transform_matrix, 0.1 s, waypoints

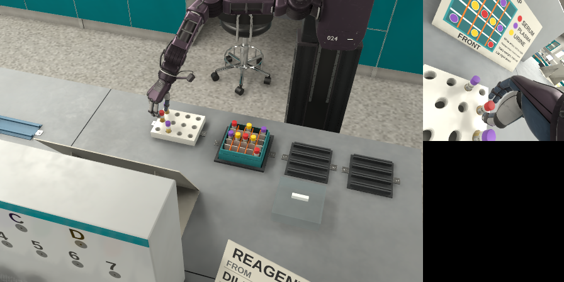R 406 -614 68, -1 0 -100, 82 -58 0, 27, tips 13 20 105, 20 59 105, 5 59 105, -9 34 55, -18 33 49. Base. Camera 1581 -300 1158, -69 -8 -72, -11 99 -1
matrix: 0.575 0.818 -0.006 0.406 0.818 -0.575 -0.001 -0.614 -0.004 -0.004 -1.000 0.068; gripper: 0.027; thumb: 0.013 0.020 0.105; index: 0.020 0.059 0.105; middle: 0.005 0.059 0.105; ring: -0.009 0.034 0.055; little: -0.018 0.033 0.049
base: 0.000 0.000 0.000

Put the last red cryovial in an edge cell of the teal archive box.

matrix: 0.573 0.820 -0.006 0.406 0.820 -0.573 0.004 -0.614 0.000 -0.007 -1.000 0.069; index: 0.020 0.060 0.105; middle: 0.005 0.060 0.105
